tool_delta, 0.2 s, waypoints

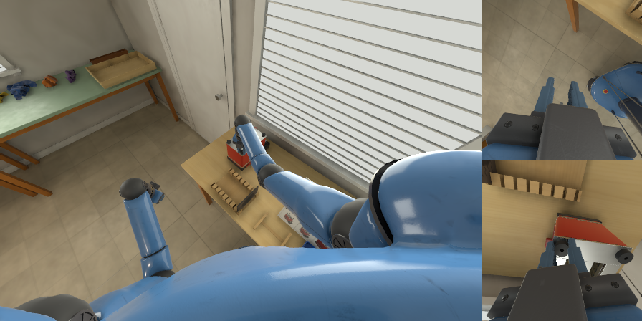R 8 753 577, 0 100 0, -91 0 41, 24. L -387 713 285, -12 95 27, 90 22 -37, 28. Base. Camera 952, 0 83 56, 100 0 0

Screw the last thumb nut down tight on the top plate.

R500501500500500554476 L500500500 B500500500
